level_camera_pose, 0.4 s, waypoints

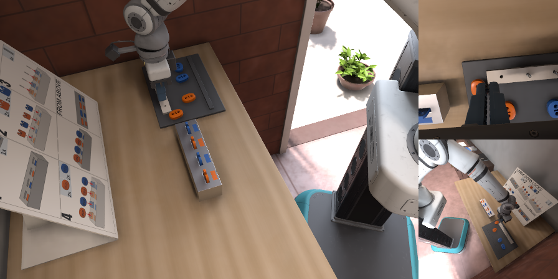R -151 585 624, -3 100 0, -30 -1 96, 4. Base. Camera 664, -4 78 63, 100 5 0
R462646406497600500470499596004 B500500500

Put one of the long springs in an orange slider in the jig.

R468635386495600501472497596000
